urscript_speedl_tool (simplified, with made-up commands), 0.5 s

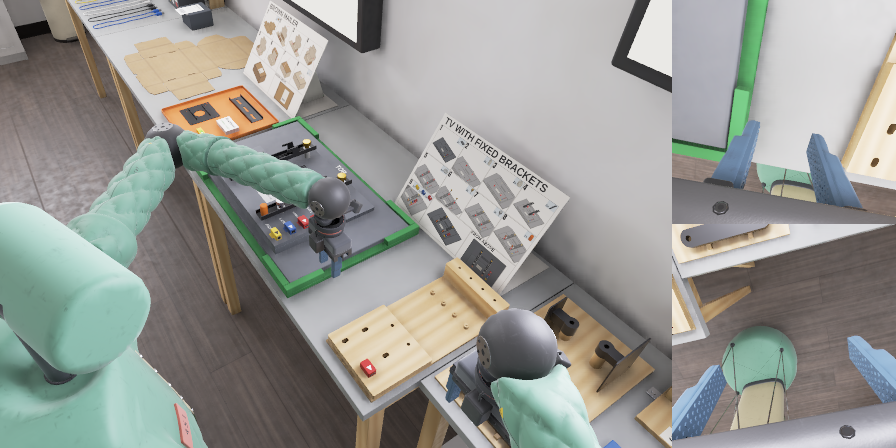R 211 729 334, 0 100 0, 54 0 -84, 110. L -14 915 811, 0 100 0, 54 0 -84, 44. Camera 1019, 0 69 72, 100 0 0

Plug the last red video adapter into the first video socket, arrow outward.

right: speedl(in_tool([0.000, 0.002, 0.001, 0.00, 0.00, 0.00]), a=5)
right: rq_move(0)
left: speedl(in_tool([-0.048, 0.228, 0.001, 0.00, 0.00, 0.00]), a=5)
left: rq_move(154)
